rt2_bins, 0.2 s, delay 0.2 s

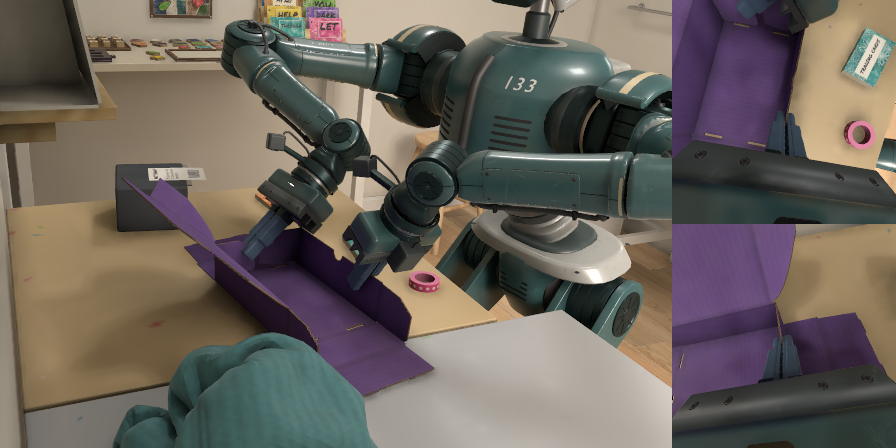R 487 -75 839, 76 -2 -65, -2 -100 0, 1. L 409 80 843, 5 -51 -86, -100 3 -8, 2. Base. Camera 963 718 1275, -57 -72 -39, -80 60 7

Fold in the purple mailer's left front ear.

0 128 128 128 128 128 128 255 127 139 147 128 130 126 255 128 128 128
